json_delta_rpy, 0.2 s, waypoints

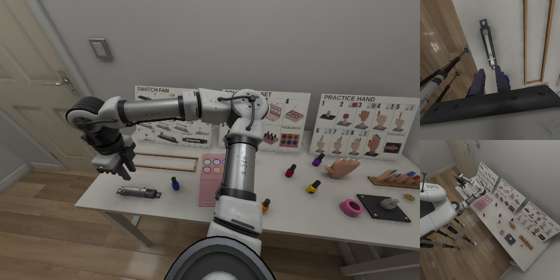R 482 321 152, 0 0 -100, 100 4 0, 23. Base. Camera 253 13 545, 73 11 -67, 15 -99 0

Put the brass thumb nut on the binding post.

{"arm": {"position": {"x": -0.4, "y": -0.1, "z": -0.7}, "rotation": {"roll": 0.4, "pitch": -0.4, "yaw": -0.7}}, "base": {"forward": -0.4, "left": -35.1, "turn_left": 0.0}}
